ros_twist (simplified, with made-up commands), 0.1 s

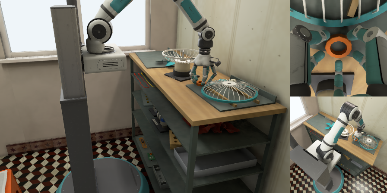R 580 -107 934, 0 0 -100, -80 60 0, 62, tips 0 -39 147, 37 -12 147, 23 31 147, -23 31 147, -37 -12 147. Base. Camera -49 -1188 1359, 25 88 -40, 96 -27 0

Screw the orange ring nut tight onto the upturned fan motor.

twist: {linear: {x: -0.003, y: 0.002, z: -0.019}, angular: {x: 0.00, y: 0.00, z: 0.00}}
gripper: {position: 0.062}
thumb: {thumb_x: 0.000, thumb_y: 0.000, thumb_z: 0.000}
index: {index_x: 0.000, index_y: 0.000, index_z: 0.000}
middle: {middle_x: 0.000, middle_y: 0.000, middle_z: 0.000}
ring: {ring_x: 0.000, ring_y: 0.000, ring_z: 0.000}
little: {little_x: 0.000, little_y: 0.000, little_z: 0.000}
cmd_vel: {linear: {x: 0.000, y: 0.000}, angular: {z: 0.00}}
